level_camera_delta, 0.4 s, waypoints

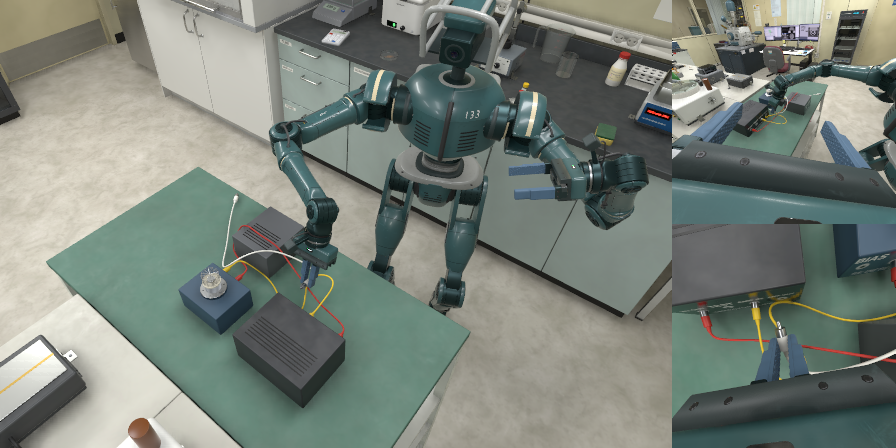R -67 982 756, -19 94 -27, -83 0 56, 12. L 386 647 760, -96 24 15, 22 27 94, 110. Base. Camera 1085, 0 71 70, 100 -1 0

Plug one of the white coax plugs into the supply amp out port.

R499512499498508499488 L500500500 B500500500
